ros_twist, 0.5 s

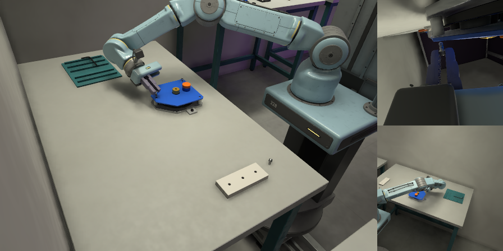R 589 -206 61, -23 89 -40, -97 -26 0, 8. Base. Camera 924 502 543, -44 -65 -62, -85 52 6

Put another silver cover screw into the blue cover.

twist: {linear: {x: 0.000, y: 0.000, z: -0.011}, angular: {x: 0.01, y: -0.02, z: 0.00}}
gripper: {position: 0.000}
cmd_vel: {linear: {x: 0.000, y: 0.000}, angular: {z: 0.000}}
